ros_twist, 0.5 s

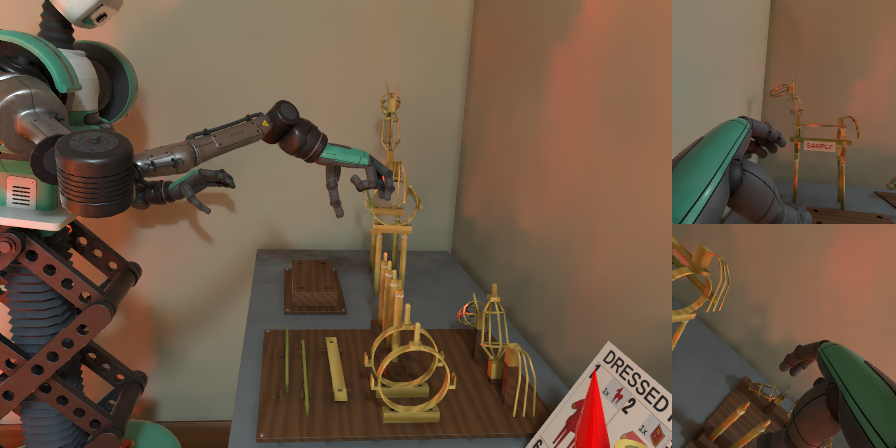R 628 -154 281, 34 7 -94, 92 19 34, 78, tips 15 0 124, 24 91 126, 6 94 125, -10 40 66, -21 39 60. L 312 275 192, 79 -51 -34, -57 -39 -73, 78, tips 15 0 124, 21 -93 126, 4 -94 125, -12 -94 122, -28 -96 106. Base. Camera 479 -1209 524, 9 96 -26, 100 -9 4

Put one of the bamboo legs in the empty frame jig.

right_twist: {linear: {x: 0.082, y: 0.013, z: -0.160}, angular: {x: -0.01, y: 0.02, z: 0.03}}
right_gripper: {position: 0.039}
right_thumb: {thumb_x: 0.000, thumb_y: 0.034, thumb_z: 0.000}
right_index: {index_x: -0.001, index_y: -0.027, index_z: 0.000}
right_middle: {middle_x: 0.000, middle_y: -0.032, middle_z: 0.000}
right_ring: {ring_x: 0.000, ring_y: 0.000, ring_z: 0.000}
right_little: {little_x: 0.000, little_y: 0.000, little_z: 0.000}
left_twist: {linear: {x: 0.001, y: -0.003, z: 0.004}, angular: {x: 0.02, y: 0.00, z: 0.00}}
left_gripper: {position: 0.035}
left_thumb: {thumb_x: 0.000, thumb_y: -0.034, thumb_z: 0.000}
left_index: {index_x: 0.000, index_y: 0.038, index_z: 0.000}
left_middle: {middle_x: 0.000, middle_y: 0.040, middle_z: 0.000}
left_ring: {ring_x: 0.000, ring_y: 0.040, ring_z: 0.000}
left_little: {little_x: 0.002, little_y: 0.042, little_z: 0.006}
cmd_vel: {linear: {x: 0.000, y: 0.000}, angular: {z: 0.000}}
